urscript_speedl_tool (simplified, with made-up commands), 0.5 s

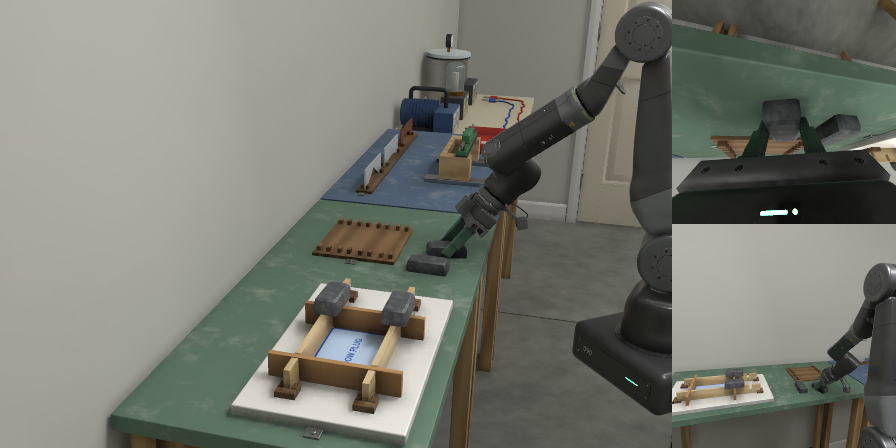R 246 654 1599, -63 78 -2, 3 0 -100, 42. Base. Camera 673, 0 35 94, 100 -1 0

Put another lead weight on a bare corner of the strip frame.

speedl(in_tool([-0.100, 0.055, -0.093, -0.04, 0.00, -0.04]), a=5)
rq_move(182)
set_base([0.000, 0.000, 0.000])
